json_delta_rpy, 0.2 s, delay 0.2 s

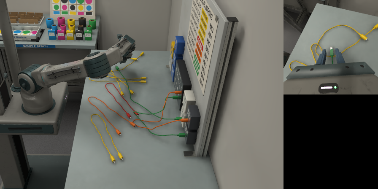R 449 308 54, -24 53 -81, 91 41 0, 30. Base. Camera 495 -1257 968, 5 81 -59, 100 -3 4

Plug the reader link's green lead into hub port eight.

{"arm": {"position": {"x": 0.1, "y": 0.0, "z": -6.1}, "rotation": {"roll": 0.0, "pitch": 0.0, "yaw": -0.5}}}
